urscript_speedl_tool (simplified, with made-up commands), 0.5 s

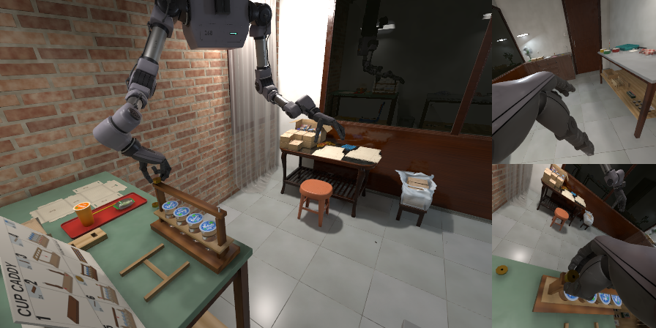R -341 369 731, -2 100 1, 83 1 56, 25, tips 15 26 125, 22 64 125, 5 67 125, -11 41 66, -27 37 59. L 378 330 1009, 0 87 -49, -89 23 40, 96, tips 15 12 123, 26 -105 124, 5 -106 125, -16 -106 122, -40 -102 103. Base. Camera 1380, -1 40 91, 100 3 0

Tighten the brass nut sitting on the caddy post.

right: speedl(in_tool([0.000, 0.000, 0.000, 0.00, 0.01, 0.38]), a=5)
right: rq_move(239)
right: set_thumb([0.004, 0.036, -0.013])
right: set_index([-0.002, -0.012, -0.005])
right: set_middle([0.000, -0.017, -0.007])
right: set_ring([0.000, 0.000, -0.008])
right: set_little([0.000, -0.001, -0.007])
left: speedl(in_tool([0.000, 0.000, 0.000, 0.00, 0.00, 0.00]), a=5)
left: rq_move(0)
left: set_thumb([0.000, 0.000, 0.000])
left: set_index([0.000, 0.000, 0.000])
left: set_middle([0.000, 0.000, 0.000])
left: set_ring([0.000, 0.000, 0.000])
left: set_little([0.000, 0.000, 0.000])
set_base([0.000, 0.000, 0.000])
